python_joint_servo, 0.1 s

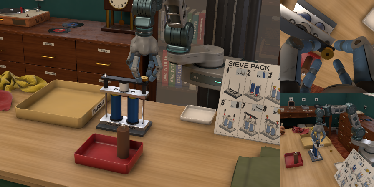R joints 40 -47 22 82 -1 76 -81, 602 -51 233, 0 0 -100, 2 100 0, 48, tips 0 -33 158, 33 0 157, 0 33 157, -33 0 157. Torso joints 588. Base. Camera 1859 668 777, -79 -46 -39, -51 86 1
arm.servo_j([0.692, -0.816, 0.384, 1.431, -0.019, 1.326, -1.412])
arm.gripper.move(0.048)
arm.move_thumb(0.000, -0.033, 0.158)
arm.move_index(0.033, 0.000, 0.157)
arm.move_middle(0.000, 0.033, 0.157)
arm.move_ring(-0.033, 0.000, 0.157)
torso.move(0.588)
base.move(0.000, 0.000, 0.000)

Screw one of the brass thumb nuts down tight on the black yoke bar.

arm.servo_j([0.726, -0.864, 0.395, 1.416, -0.005, 1.325, -1.900])
arm.move_thumb(0.000, -0.033, 0.157)
arm.move_middle(0.000, 0.034, 0.157)
